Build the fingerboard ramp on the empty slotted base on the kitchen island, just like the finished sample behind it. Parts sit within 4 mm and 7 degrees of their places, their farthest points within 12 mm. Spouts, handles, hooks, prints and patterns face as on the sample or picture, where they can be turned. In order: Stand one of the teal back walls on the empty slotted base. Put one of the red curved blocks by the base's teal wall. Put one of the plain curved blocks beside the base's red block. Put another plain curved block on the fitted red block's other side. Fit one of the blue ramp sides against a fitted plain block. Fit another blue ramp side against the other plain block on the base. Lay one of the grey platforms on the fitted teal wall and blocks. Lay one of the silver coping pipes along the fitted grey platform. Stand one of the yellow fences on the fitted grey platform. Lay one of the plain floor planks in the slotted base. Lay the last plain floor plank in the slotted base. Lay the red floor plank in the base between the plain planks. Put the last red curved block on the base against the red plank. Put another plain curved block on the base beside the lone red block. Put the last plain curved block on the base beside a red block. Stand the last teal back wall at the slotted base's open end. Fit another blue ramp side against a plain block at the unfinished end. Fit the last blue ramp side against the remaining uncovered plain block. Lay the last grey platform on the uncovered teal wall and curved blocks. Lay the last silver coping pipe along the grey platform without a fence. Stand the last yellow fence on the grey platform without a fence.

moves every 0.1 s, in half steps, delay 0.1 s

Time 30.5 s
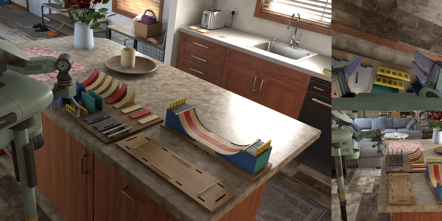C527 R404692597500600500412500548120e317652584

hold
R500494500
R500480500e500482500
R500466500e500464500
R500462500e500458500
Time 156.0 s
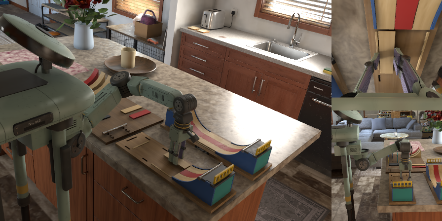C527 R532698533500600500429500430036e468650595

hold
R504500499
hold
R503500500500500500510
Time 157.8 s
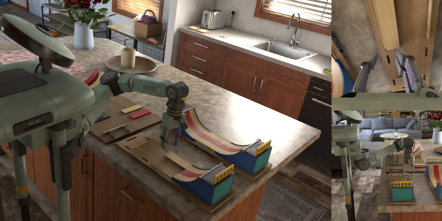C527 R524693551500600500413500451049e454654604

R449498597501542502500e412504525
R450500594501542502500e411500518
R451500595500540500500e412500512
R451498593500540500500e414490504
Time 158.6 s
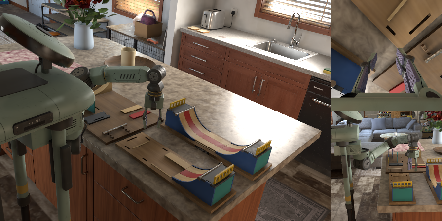C527 R503693590500600500400500507049e418655611

R449498597500542500500e439496491
R451498595502542499500e447502492
R451498593503540500500e455494489
R451500595501542502500e459492488
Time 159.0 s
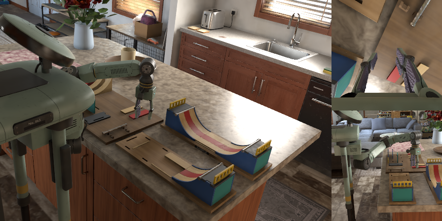C527 R493692610501600499406501535049e405655610

R451498595501540502500e468498491
R455498588502538499500
R457500584502536499500
R467500564501528502500
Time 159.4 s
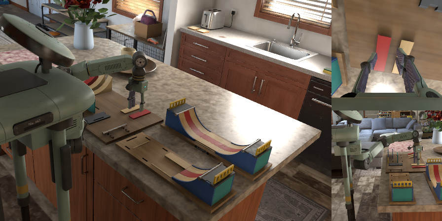C527 R483692630501600499420501560049e398655608

R478500541501518502500
R491498519
hold
hold
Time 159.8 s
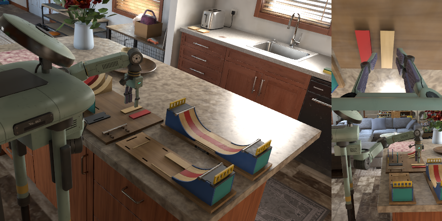C527 R478692639500600499429501571049e397657608

hold
R499514498
R499526498
R499532498500502500500e490498497
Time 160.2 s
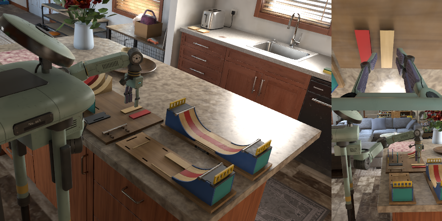C527 R478693639500600500429500571049e397658608

R502528499e488482491
R499518498
hold
R500500500
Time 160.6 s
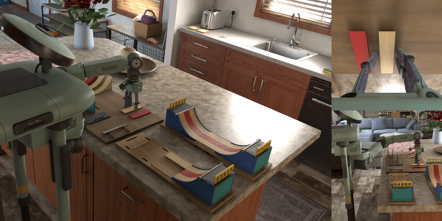C527 R478698639500600500430500571049e395656607

R500500500500500500460
R500500500500500500460
R500500500500500500460
R500500500500500500460
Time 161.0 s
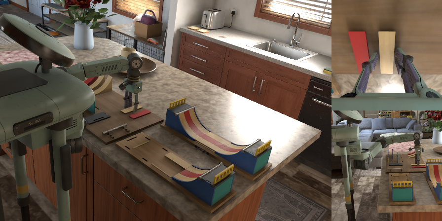C527 R478698639500600500430500571042e395656608

R500500500500500500462
hold
hold
hold
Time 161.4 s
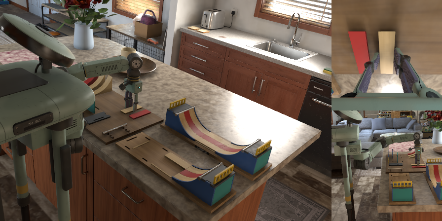C527 R478698639500600500430500571036e395656608

hold
hold
R502486499500498500500
R504472495
R507464480500492500500
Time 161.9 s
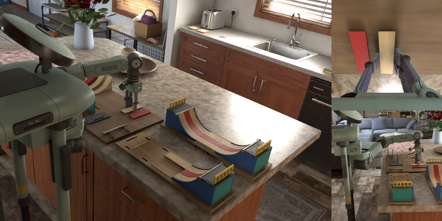C527 R478698639500600500430500571036e395656607

R513466461500486500500
R523478436500476500500
R530490416500468500500
R533500404500464500500
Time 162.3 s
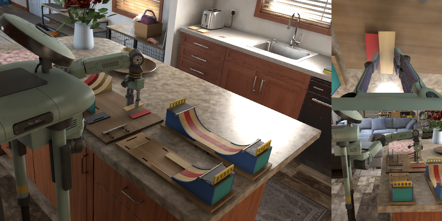C527 R481691631500600500423500564036e396652606

R536502400498462501500
R537504401497462500500
R537502398497462500500e527490503
R537502398499462498500e532490504
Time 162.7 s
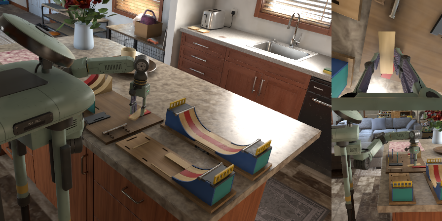C527 R488691611500600501409499541036e399646605

R535502402499462498500e539498509
R537502398499460498500e549498509
R536502400498462501500e557506513
R537502398498462501500e564500510
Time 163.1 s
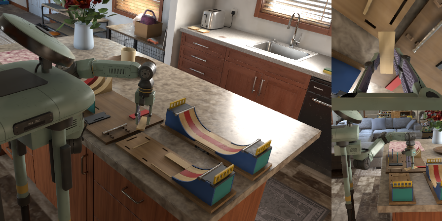C527 R494692593500600501402500519036e407645606

R537502398499462498500e570502508
R536502400499462498500e575504504
R536502400499460498500e584510503
R535500402500460500500e585498495
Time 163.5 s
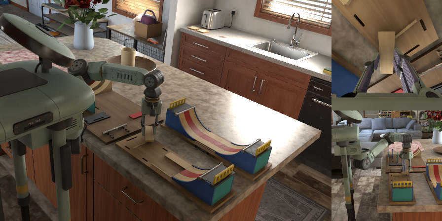C527 R502692569500600500401500488036e421645607

R537500401500462500500e592500490
R537502401499462498500e595506485
R537502398497462500500e596506479
R536502400499460498500e598502471
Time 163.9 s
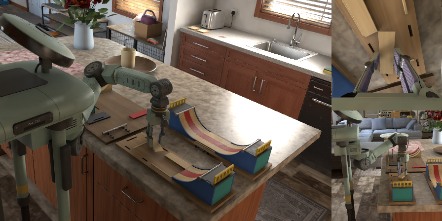C527 R509692552500600501406500465036e440645605

R535502402499462498500e593500464
R533502406499464498500e586498459
R529504422500468500500e576506462
R520510443499478498500e555512474
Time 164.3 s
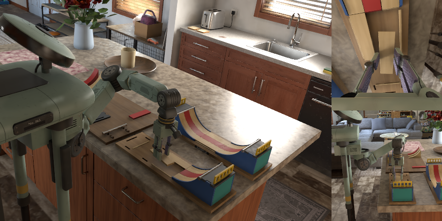C527 R517693529500600500421500438036e460645598

R511516467499488498500
R505512489
R500506497
hold
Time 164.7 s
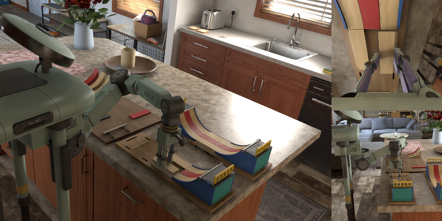C527 R520695520500600500429500430036e468646594

R500500500
hold
R500504500
R500510500
R500514500
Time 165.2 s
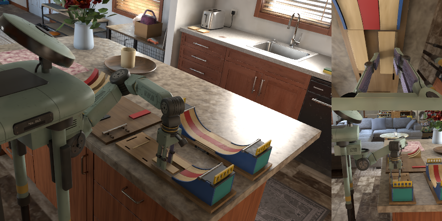C527 R520696520500600500428500430036e468646594

R499514498
R500510497
R499504496
R499500496
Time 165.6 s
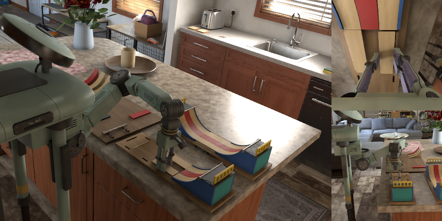C527 R519698520500600500428500430036e468647594

R499500496
R500500497
R500500497498500501510
R500500500498500501507
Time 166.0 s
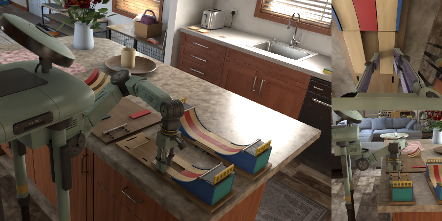C527 R519698519500600500428500430036e469647593

R500500500
hold
hold
hold
R500486503
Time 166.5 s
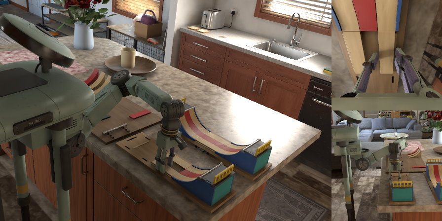C527 R519698519500600500428500430043e469647594

R499474508500502500506
R495472526500510500500
R490482547500518500500
R486492575500528500500
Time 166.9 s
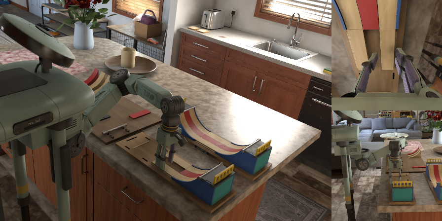C527 R519694521500600500427500432049e467646594

R481498593500536500500
R480500601501540502500
R481498606503542500500e422518540
R480498604503540500500e418504530
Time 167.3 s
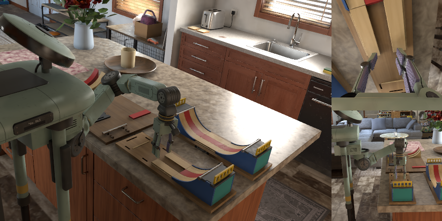C527 R516693539500600499413500451049e456654604

R480498604500540500500e415494523
R481500603500540500500e420500519
R481500606501542502500e421492514
R480500604501542502500e434504511
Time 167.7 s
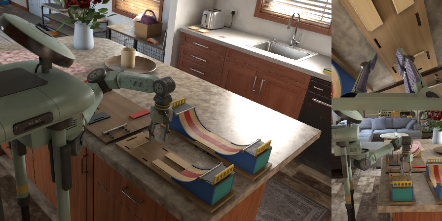C527 R512693561500600499402500478049e438654609

R480498604502540499500e436502507
R480500604502540499500e441502504
R481500606503542500500e444490499
R481500606501542502500e450490497
